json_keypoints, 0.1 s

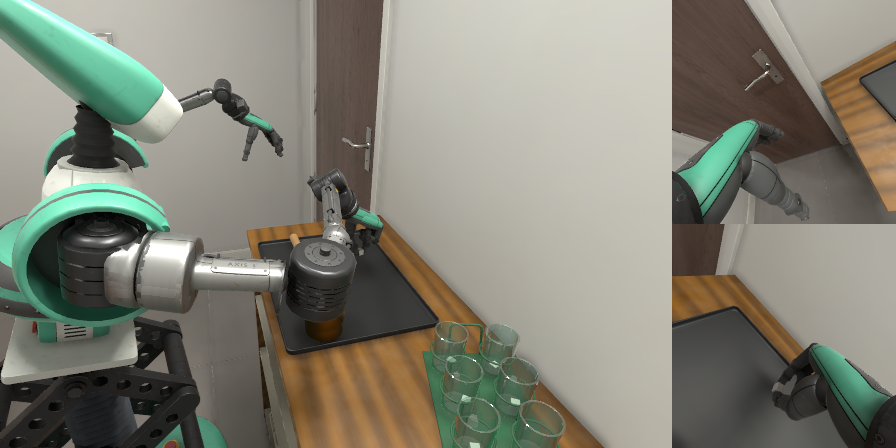R 604 -20 884, 1 0 -100, 100 7 1, 2, tips 15 33 124, 16 57 125, 7 44 64, -10 40 57, -21 41 52. L 504 416 1022, 0 0 -100, -100 -7 0, 96, tips 15 12 123, 21 -104 125, 4 -107 126, -13 -107 122, -28 -103 103. Base. Camera 117 -775 1387, 43 79 -44, 88 -47 2
{"right": {"points": [603.3, -20.3, 1003.5, 593.1, -21.1, 883.5, 615.1, -19.5, 883.6], "thumb": [15.3, 33.0, 123.8], "index": [16.0, 56.6, 125.2], "middle": [6.8, 43.5, 64.4], "ring": [-9.8, 40.3, 57.3], "little": [-21.4, 41.0, 51.8]}, "left": {"points": [504.3, 416.9, 1141.9, 446.2, 412.6, 1022.0, 561.9, 420.3, 1021.7], "thumb": [15.0, 12.3, 123.0], "index": [20.9, -104.2, 124.7], "middle": [3.9, -106.6, 125.8], "ring": [-12.6, -107.1, 121.9], "little": [-27.9, -102.8, 103.1]}, "base": [0.0, 0.0, 0.000]}

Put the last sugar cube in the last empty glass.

{"right": {"points": [599.6, -77.5, 1013.1, 589.5, -78.8, 893.1, 609.5, -77.5, 893.1], "thumb": [16.3, 44.7, 121.1], "index": [17.8, 46.1, 121.5], "middle": [6.7, 43.4, 63.6], "ring": [-10.4, 40.7, 57.0], "little": [-21.1, 40.9, 51.8]}, "left": {"points": [504.2, 416.7, 1142.5, 446.1, 412.5, 1022.6, 561.8, 420.3, 1022.3], "thumb": [15.1, 11.8, 123.3], "index": [20.9, -106.0, 124.5], "middle": [3.9, -106.8, 125.8], "ring": [-12.5, -106.6, 121.8], "little": [-28.2, -104.8, 102.5]}, "base": [0.0, -0.1, 0.000]}
